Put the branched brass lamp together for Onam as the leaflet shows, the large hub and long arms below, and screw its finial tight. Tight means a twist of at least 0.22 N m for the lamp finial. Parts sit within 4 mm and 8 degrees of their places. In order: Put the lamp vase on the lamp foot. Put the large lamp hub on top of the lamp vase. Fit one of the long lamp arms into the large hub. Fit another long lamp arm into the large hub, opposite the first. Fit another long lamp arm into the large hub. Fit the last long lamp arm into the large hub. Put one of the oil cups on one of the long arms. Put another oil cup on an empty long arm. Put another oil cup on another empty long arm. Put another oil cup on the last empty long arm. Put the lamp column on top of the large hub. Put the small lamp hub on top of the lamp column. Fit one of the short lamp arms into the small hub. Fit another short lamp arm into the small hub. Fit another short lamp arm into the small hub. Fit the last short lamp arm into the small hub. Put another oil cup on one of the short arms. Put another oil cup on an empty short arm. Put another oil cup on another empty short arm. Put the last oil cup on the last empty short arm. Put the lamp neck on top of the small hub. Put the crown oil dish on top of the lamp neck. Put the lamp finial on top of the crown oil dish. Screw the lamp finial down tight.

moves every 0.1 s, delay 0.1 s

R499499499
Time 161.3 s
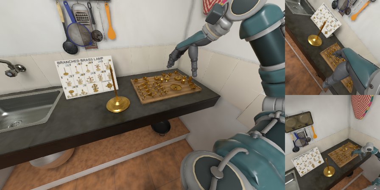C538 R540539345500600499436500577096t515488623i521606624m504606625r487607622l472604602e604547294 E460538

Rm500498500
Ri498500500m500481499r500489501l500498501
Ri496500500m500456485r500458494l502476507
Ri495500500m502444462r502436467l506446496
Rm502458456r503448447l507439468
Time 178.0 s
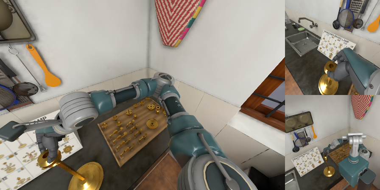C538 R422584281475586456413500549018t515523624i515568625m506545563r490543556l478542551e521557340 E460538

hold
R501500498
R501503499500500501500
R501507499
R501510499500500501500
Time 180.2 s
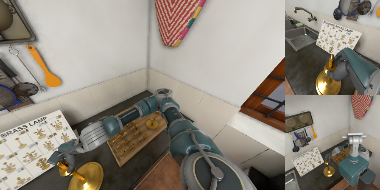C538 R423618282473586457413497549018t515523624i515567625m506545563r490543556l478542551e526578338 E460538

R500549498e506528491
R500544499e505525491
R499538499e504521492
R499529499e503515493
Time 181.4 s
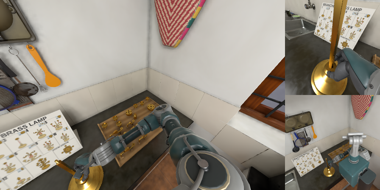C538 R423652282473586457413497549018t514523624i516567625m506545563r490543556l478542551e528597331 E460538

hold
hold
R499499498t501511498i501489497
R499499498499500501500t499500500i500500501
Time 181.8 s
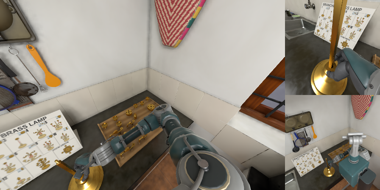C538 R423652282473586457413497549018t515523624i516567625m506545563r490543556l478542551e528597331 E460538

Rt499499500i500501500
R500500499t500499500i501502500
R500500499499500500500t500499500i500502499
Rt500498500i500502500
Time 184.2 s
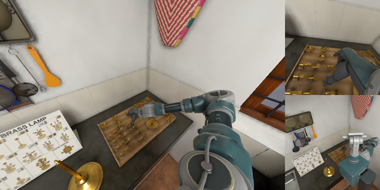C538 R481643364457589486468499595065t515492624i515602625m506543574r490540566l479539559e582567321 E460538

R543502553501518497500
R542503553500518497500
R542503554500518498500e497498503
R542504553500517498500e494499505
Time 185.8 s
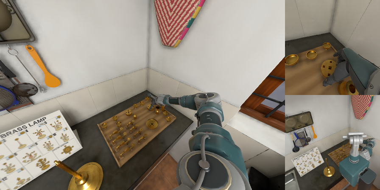C538 R522661416462592510525500597065t515492624i515602625m506543574r490540566l479539559e573574326 E460538

hold
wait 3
R499498497
hold
hold
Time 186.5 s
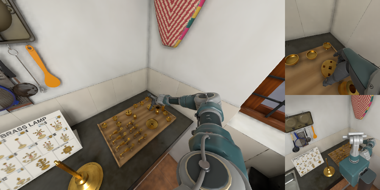C538 R522660415462592510525500597065t515492624i515602625m506543574r490540566l479539559e573574326 E460538

hold
R500505498t500503500i500495500
R500511498t500505500i500493500
R499515498i500494500
R500513498t500504500i500494500
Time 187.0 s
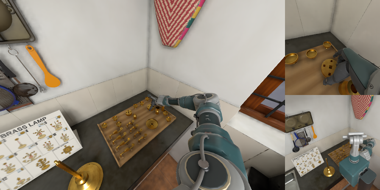C538 R522664415462592510525500597057t515497624i515595625m506543574r490540566l479539559e571576327 E460538

R500508498t500505500i500493500
hold
Rt500505500i500494500
Rt500505500i500499500
hold
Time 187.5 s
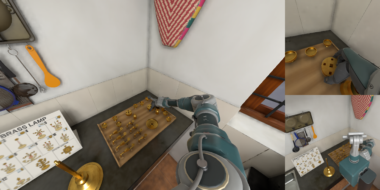C538 R522667415462592510525500597049t515502624i515589625m506543574r490540566l479539559e570577327 E460538

Rt500501500i500497500
Rt500512500i501484500m500500498r500500498l500500499
Rt501524499i502472498m500500497r500500497l500500497
Rt502533496i503465495m500500497
Rm500500497r500500497
Rt502534495i503466494m500500497r500500497l501501498
Ri502466494m500500497l501501498
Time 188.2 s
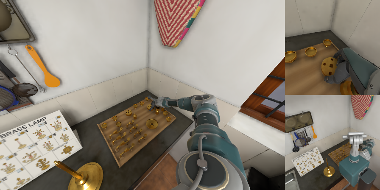C538 R522667415462592510525500597045t516505624i516587625m506543570r490540563l479540556e570577327 E460538

Rt502533496m500500497r500500497l501501498
R499494497m500500497l500500498e498495503
R499487497m500500497r500501497l500500498e502491501
R494473494500497500500
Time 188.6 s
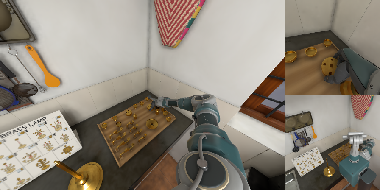C538 R522666415463592509525500597045t515505625i514587625m506544567r490540559l479540554e571575327 E460538

R484458487500491500500m500500497r500501498l500501498
R472450478500485500500
R461450469500481500500
R453455464500479501500m500502499r500501499
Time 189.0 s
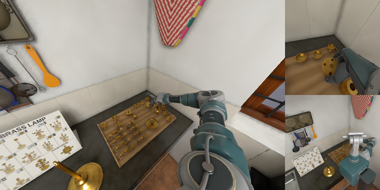C538 R514651410462592504511500599045t514505625i514587625m506544563r490541557l478541552e577568324 E460538

R448461463500477501500
R447466462500476501500
R446468462500475500500r499501499
R446467461500475500500e489495508
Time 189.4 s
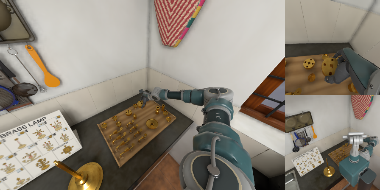C538 R494637395462592492479500598046t514505625i514587625m506545563r490542557l478541551e577565324 E460538

R447467459499475501500e487495509
R449467457499474501500e483496511
R451467456499474501500e482497511
R453466454500473501500e481497511
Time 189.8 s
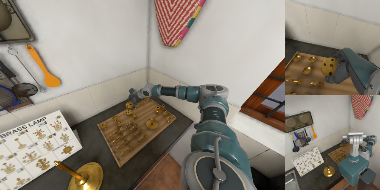C538 R472625379467592478446501584046t514505625i514587625m506545563r490543556l478541551e571563328 E460538

R456466452500473500500e478497512
R458466449500473500500e476497512
R461466448499473500500e474496512
R463467446499473500500
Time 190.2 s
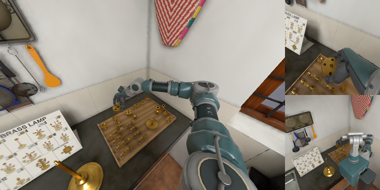C538 R455612359477592467419501559046t514505625i514587625m506545563r490543556l478541551e562562333 E460538

R466467445499474500500
R468467442500474500500
R472467440500474501500
R474467439499474501500e464491509
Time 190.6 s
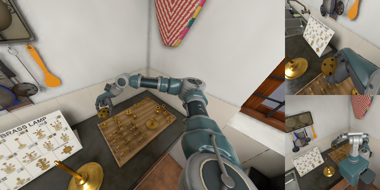C538 R442600337491591461403501525046t514505625i514587625m506545563r490543556l478541551e549560338 E460538

R477468439499475500500
R478468438500476499500
R478468437500477500500
R478472437499478500500
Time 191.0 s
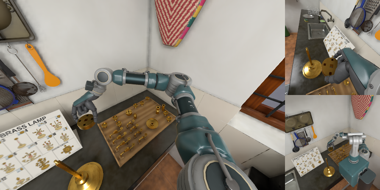C538 R432586312505591459400501490046t514505625i514587625m506545563r490543556l478541551e532555340 E460538

R480477440499480500500e453491498
R482486445499482500500e457493496
R484497451500485500500e460498494
R488510462500488500500e470508495
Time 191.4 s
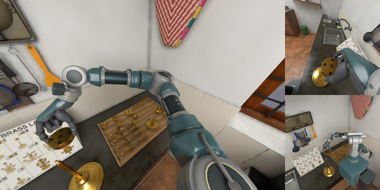C538 R425580290516591461407501463046t514505625i514587625m506545563r490543556l478541551e515554339 E460538

R492518476500491500500e479513496
R496519489499495500500e490512498
R499516496500498500500e497508500
R500509498500499500500e500505500
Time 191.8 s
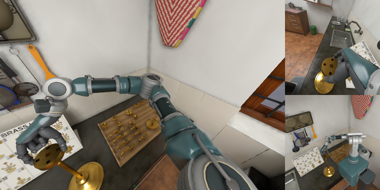C538 R422588281521591463412501453046t514505625i514587625m506545563r490543556l478541551e509558338 E460538

R500504498e500504500
R500500498500500500500e500502500
hold
hold
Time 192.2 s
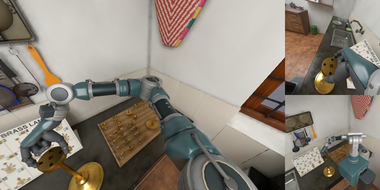C538 R422590281521591463412501452046t514505625i514587625m506545563r490543556l478541551e509559338 E460538

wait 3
R500498499
hold
hold
R500500498501500501500
R500503497501499502500
R500508497
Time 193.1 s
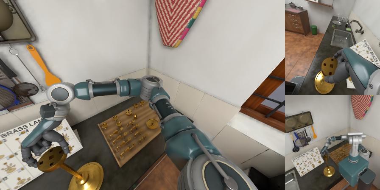C538 R422590281520591464412501453046t514505625i514587625m506545563r490543556l478541551e510559338 E460538

R500510498500500501500
R500510498
R500509498
R500507498
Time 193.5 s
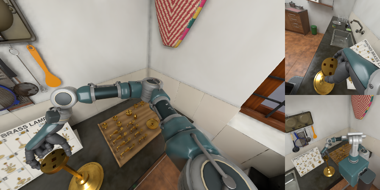C538 R422595281519591464412499452046t514505625i514587625m506545563r490543556l478541551e510562338 E460538

R499505499
hold
hold
hold
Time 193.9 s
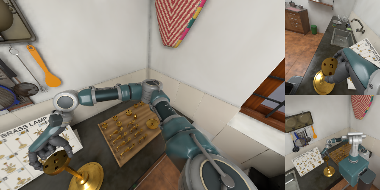C538 R422598281519591464412499452046t514505625i514587625m506545563r490543556l478541551e510563338 E460538

R500506498
R500515498
R500526498e501513499
R500532499e502514499
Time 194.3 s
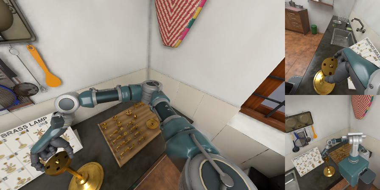C538 R422602281519591464412499452046t514505625i514587625m506545563r490543556l478541551e510565338 E460538

R500540498e502519498
R500545499e502522497
R500548498e500526495
R500548499e501524495
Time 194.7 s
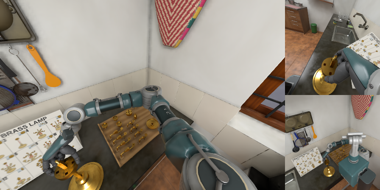C538 R423620281519591464412500452046t514505625i514587625m506545563r490543556l478541551e511575336 E460538

R500543498e499523494
R499536499e499520494
R500528498e499515495
R500521499e498511496
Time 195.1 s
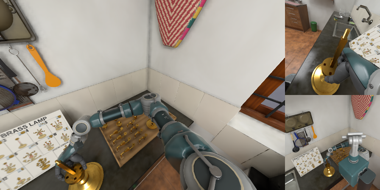C538 R423638281519591464412500452046t515505625i514586625m506545563r490543556l478541551e511583334 E460538

R500514498e499508497
R500510499e499506498
R500506499e499503499
R500504499
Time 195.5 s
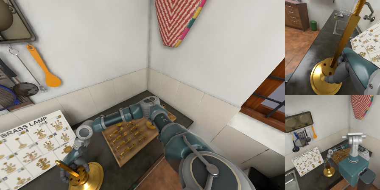C538 R423645281519591464412500452046t514505625i514586625m506545563r490543556l478541551e511586333 E460538

R499501498
hold
hold
R500498499
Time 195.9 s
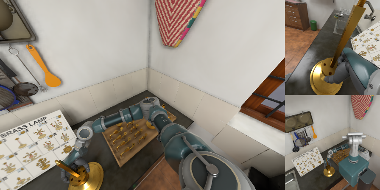C538 R423646281519591464412500452046t515505625i514586625m506545563r490543556l478541551e510586333 E460538

hold
R500500499t501517499i502483499
Rt500499500i500499500
Ri500501500
R500500499499500500500t500499500i500501500
Rt500499500i500502500
R500500499499500499500t500498500i500502500
Rt500492500i500509500m500499504r500500503l500499502
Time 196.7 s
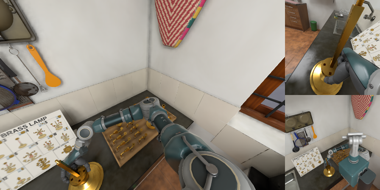C538 R422646281519591463412499452051t515501624i514589625m506545563r490543556l478541551e510587333 E460538

R499499499t500494500m500498507r500499504l501498505
R499498501t500498500i501505500m500498507r500498507l500499504
R497496504501500501500m500499507
R495494508502500501500m500500505r500501503l500500502
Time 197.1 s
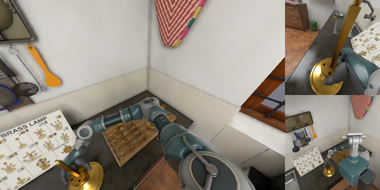C538 R422645282520591463412500452059t515496624i515597625m506543570r490541562l478540555e510587333 E460538

R492492512r500500502
R490490516r500500502
R489488518l500500502
R489488517r500500502
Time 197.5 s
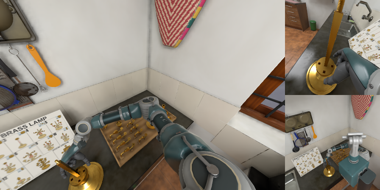C538 R419643287519592464412500452058t515497624i515597625m506543574r490541564l478540557e509585333 E460538

R491490514
R494494509l501500501
hold
R500499499
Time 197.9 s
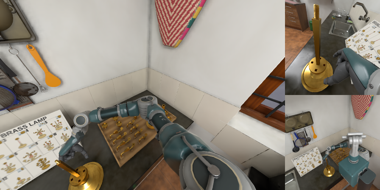C538 R416639293519591464412500452058t515497624i515597625m506543574r490541566l478540559e507584333 E460538

Rr500499500l500499501
hold
R500499499t500503500i500497500
R500492499501503500500t500508500i500491500e503492503
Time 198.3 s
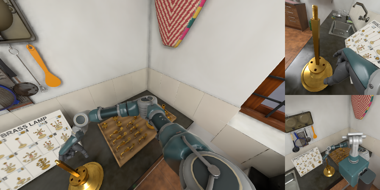C538 R416638293519592464412500452058t515497624i515597625m506543574r490540566l478539560e507584333 E460538

R501482500502507501500t500512500i500487500e509485507
R506466506504514502500t500511500i500488500e520475512
R513457514506521502500t500511500i500488500e533466515
R523462530508528502500t500510500i500488500
